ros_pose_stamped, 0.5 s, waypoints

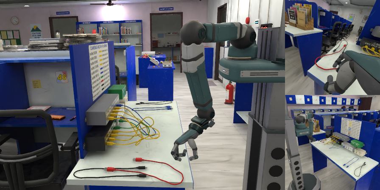R 335 300 37, -7 50 -86, 99 16 1, 18, tips 17 24 106, 17 70 108, 6 43 74. Base. Camera 398 1186 546, 12 -96 -24, -99 -11 -3
pose: {position: {x: 0.3346, y: 0.3000, z: 0.0367}, orientation: {x: -0.625, y: -0.736, z: -0.172, w: 0.195}}
gripper: {position: 0.0179}
thumb: {thumb_x: 0.0166, thumb_y: 0.0239, thumb_z: 0.1064}
index: {index_x: 0.0168, index_y: 0.0703, index_z: 0.1081}
middle: {middle_x: 0.0065, middle_y: 0.0433, middle_z: 0.0738}
base: {forward: 0.0000, left: 0.0000, turn_left: 0.000}

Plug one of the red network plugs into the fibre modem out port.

pose: {position: {x: 0.3335, y: 0.3154, z: 0.0341}, orientation: {x: -0.627, y: -0.725, z: -0.187, w: 0.216}}
gripper: {position: 0.0176}
thumb: {thumb_x: 0.0166, thumb_y: 0.0237, thumb_z: 0.1064}
index: {index_x: 0.0164, index_y: 0.0703, index_z: 0.1080}
middle: {middle_x: 0.0065, middle_y: 0.0433, middle_z: 0.0739}
